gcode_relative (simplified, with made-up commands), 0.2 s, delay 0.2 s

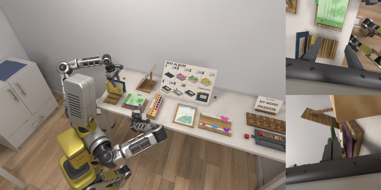R 488 46 58, 76 65 -5, 1 -8 -100, 1. L 420 234 217, 11 -21 -97, -88 -48 0, 60. Base. Camera -74 -665 1079, 46 54 -70, 75 -66 -2

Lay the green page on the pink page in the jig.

T1 G91 G1 X0.2 Y0.8 Z-1.7 A-1.2 B0.2 C0.0 S0.0
T2 G91 G1 X0.0 Y0.0 Z0.0 A0.0 B0.0 C0.0 S60.8
